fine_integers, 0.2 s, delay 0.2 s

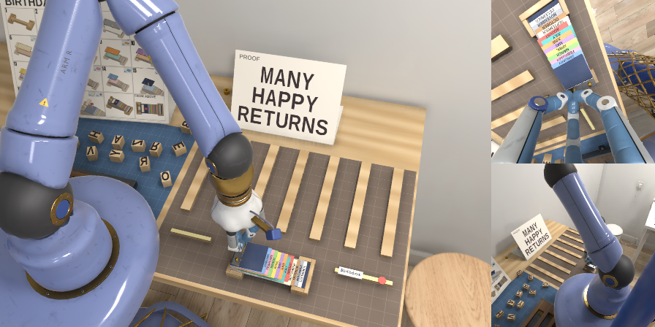R 289 -178 73, -1 0 -100, -79 61 1, 0, tips 0 -9 147, 8 3 146, -5 3 146. Base. Camera -47 -514 896, 46 42 -78, 60 -80 -7
28903,-17773,7262,13853,-28101,-104,0,0,-889,14696,803,325,14649,-481,309,14623,0,0,0

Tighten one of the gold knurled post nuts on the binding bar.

28955,-17752,7498,23260,-21078,-137,0,0,-621,14569,540,295,14546,-524,334,14469,0,3,3
